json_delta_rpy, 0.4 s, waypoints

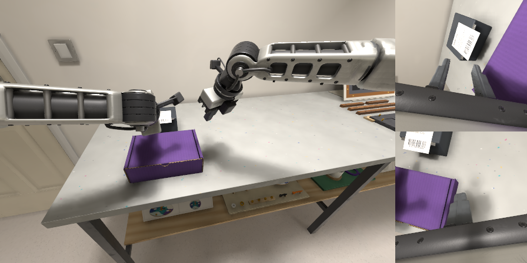R 537 -136 144, 46 20 -87, 40 -91 0, 0. L 579 42 143, 84 0 -54, -54 -10 -84, 41. Base. Head -11 36. Camera 126 -17 388, 80 -16 -58, -20 -98 0

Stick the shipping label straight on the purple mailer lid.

{"right": {"position": {"x": 0.1, "y": 0.0, "z": 0.5}, "rotation": {"roll": -0.1, "pitch": -0.2, "yaw": -0.1}}, "left": {"position": {"x": 0.9, "y": -19.7, "z": -0.3}, "rotation": {"roll": 4.6, "pitch": -1.7, "yaw": -4.4}, "grip": 0.38}, "base": {"forward": 0.4, "left": 0.1, "turn_left": 0.0}, "head": {"pan": 0.1, "tilt": 0.0}}
